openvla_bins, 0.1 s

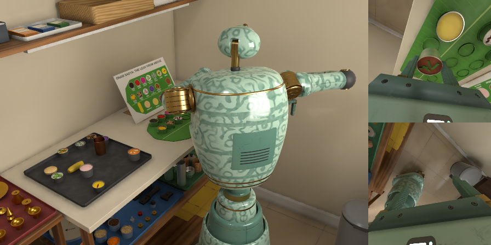R 527 -42 1947, 3 88 47, 97 -14 21, 110. L 128 -97 2071, 9 77 64, -95 -13 29, 56. Base. Camera 994, -3 -88 -47

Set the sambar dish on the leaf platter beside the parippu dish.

128 128 128 128 128 128 255 128 130 129 128 128 128 107 128 128 128
